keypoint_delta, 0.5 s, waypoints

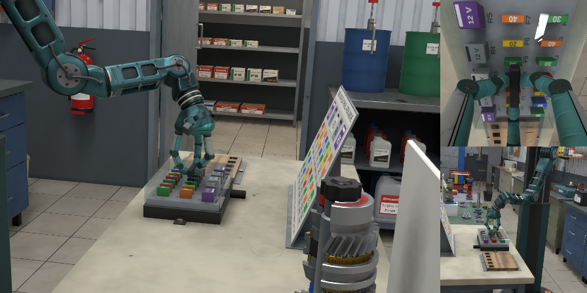R -48 387 1296, 0 100 1, -79 -1 61, 36, tips 0 -15 152, 15 9 152, -41 23 152. Base. Camera 480, 1 25 97, 100 -5 0

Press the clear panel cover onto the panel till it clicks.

R499483499542501468459500533t500468500i525515500m481510500 B500500500
